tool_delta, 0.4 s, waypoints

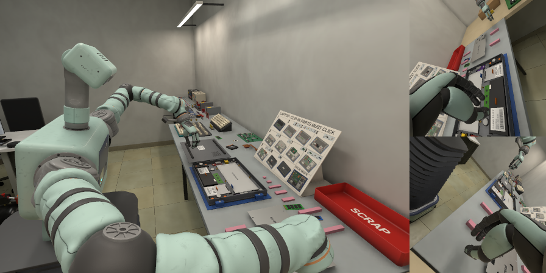R 117 462 383, 1 100 1, -26 -1 97, 18, tips 13 24 104, 18 54 105, 3 55 105. L -74 369 970, 1 100 1, -77 0 64, 13, tips 12 -27 104, 18 -53 106, 3 -52 105. Base. Camera 534, -1 32 95, 100 3 0

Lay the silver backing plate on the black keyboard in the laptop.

R496504501500500500501t500500500i500500500m500500500 L494501503500501500500t500501500m500500499 B580559492
